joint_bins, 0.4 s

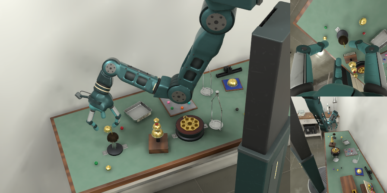R joints -21 15 98 32 -88 131, 453 203 1000, 1 1 -100, -24 -97 -1, 62, tips 0 -40 152, 34 20 152, -34 20 152. Torso joints 842. Base. Camera -452 1084 2179, 47 -60 -65, -82 -56 -8

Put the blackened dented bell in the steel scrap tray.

137 118 112 133 146 107 108 128 128 128 128 128 128 128 128 128 128 128 128 128
